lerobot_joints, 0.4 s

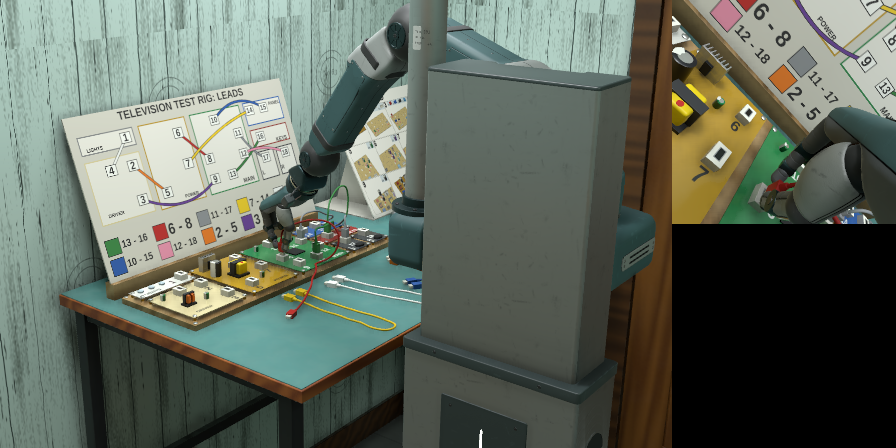R joints -79 64 78 0 -11, 182 681 58, 12 2 -99, 4 100 3, 3, tips 15 33 124, 16 58 126, 7 44 64. Torso joints 695. Base. Camera -1162 -565 698, 74 60 -31, 63 -77 0
{"j1.pos": -79.1, "j2.pos": 63.5, "j3.pos": 77.6, "j4.pos": -0.4, "j5.pos": -10.5, "grip.pos": 3, "thumb_x.pos": 14.8, "thumb_y.pos": 33.4, "thumb_z.pos": 124.2, "index_x.pos": 15.7, "index_y.pos": 58.1, "index_z.pos": 125.7, "middle_x.pos": 6.8, "middle_y.pos": 44.3, "middle_z.pos": 64.2, "t1.pos": 694.5, "forward.pos": 0.0, "left.pos": 0.0, "turn_left.pos": 0.0}

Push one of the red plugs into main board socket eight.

{"j1.pos": -79.0, "j2.pos": 63.7, "j3.pos": 77.5, "j4.pos": 0.0, "j5.pos": -10.0, "grip.pos": 1, "thumb_x.pos": 15.8, "thumb_y.pos": 39.8, "thumb_z.pos": 122.3, "index_x.pos": 16.7, "index_y.pos": 50.7, "index_z.pos": 123.9, "middle_x.pos": 6.7, "middle_y.pos": 44.3, "middle_z.pos": 64.8, "t1.pos": 694.5, "forward.pos": -0.2, "left.pos": 0.0, "turn_left.pos": 0.0}
